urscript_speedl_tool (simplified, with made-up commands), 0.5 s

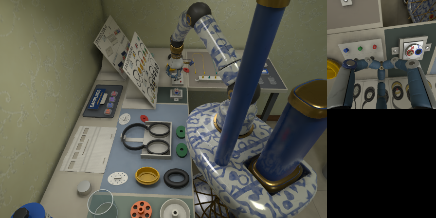R 71 785 1101, 0 100 1, -63 1 -77, 7, tips 0 -11 132, 10 6 132, -10 5 132. Base. Camera 843, 0 69 73, 100 0 0

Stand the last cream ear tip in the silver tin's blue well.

speedl(in_tool([0.098, 0.108, 0.004, 0.00, 0.00, 0.59]), a=5)
rq_move(255)
set_thumb([0.000, 0.000, 0.000])
set_index([0.000, 0.000, 0.000])
set_middle([0.000, 0.000, 0.000])
set_base([0.000, 0.000, 0.000])
